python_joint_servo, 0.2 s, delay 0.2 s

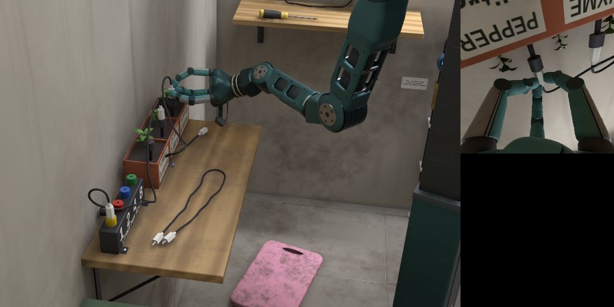R joints 24 7 84 44 -40 -101, 610 -44 139, 82 58 3, -41 55 72, 4, tips 0 -5 146, 17 10 152, -6 3 149. Torso joints 812. Base. Camera -303 1299 955, 41 -74 -53, -87 -49 2
arm.servo_j([0.417, 0.128, 1.468, 0.759, -0.692, -1.755])
arm.gripper.move(0.004)
arm.move_thumb(0.000, -0.005, 0.146)
arm.move_index(0.017, 0.010, 0.152)
arm.move_middle(-0.006, 0.003, 0.149)
torso.move(0.812)
base.move(0.000, 0.000, 0.000)

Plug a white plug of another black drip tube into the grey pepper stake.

arm.servo_j([0.416, 0.118, 1.528, 0.725, -0.723, -1.706])
arm.gripper.move(0.038)
arm.move_thumb(0.000, 0.017, 0.129)
arm.move_index(-0.027, -0.016, 0.110)
arm.move_middle(0.029, -0.016, 0.112)
